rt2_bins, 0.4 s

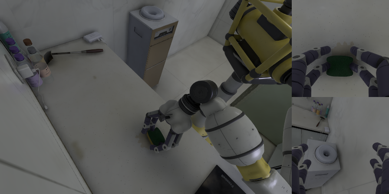R 352 -776 448, 89 19 -41, 37 -82 44, 202, tips 30 -117 235, 29 116 235, -29 116 235, -29 -116 235. L 685 431 39, 43 18 -88, 39 -92 0, 60, tips 29 43 235, 29 -43 234, -29 -44 235, -29 42 234. Camera 847 697 742, -17 -58 -80, -99 8 15

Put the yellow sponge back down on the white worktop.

0 128 128 128 128 128 128 0 128 128 128 128 128 128 128 128 128 128 128 128 149 80 128 128 127 128 179 128 128 128 128 128 128 128 128 128 128 128 128
